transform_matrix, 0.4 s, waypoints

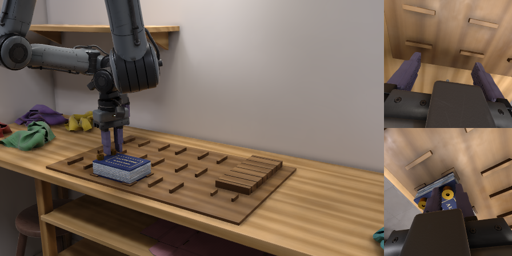R 162 116 71, 0 0 -100, 99 15 0, 28. L 243 310 91, 0 0 -100, -89 -45 0, 94. Base. Camera -214 -990 452, 49 83 -27, 86 -51 0
right matrix: -0.153 0.988 0.004 0.162 0.988 0.153 0.001 0.116 0.000 0.004 -1.000 0.071; gripper: 0.028
left matrix: 0.454 -0.891 0.002 0.243 -0.891 -0.454 -0.003 0.310 0.003 0.000 -1.000 0.091; gripper: 0.094
base: 0.000 0.000 0.000

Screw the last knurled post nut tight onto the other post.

right matrix: -0.774 0.633 0.001 0.163 0.633 0.774 -0.001 0.116 -0.002 0.000 -1.000 0.071; gripper: 0.011
left matrix: 0.455 -0.891 0.002 0.243 -0.891 -0.455 -0.003 0.310 0.003 0.000 -1.000 0.091
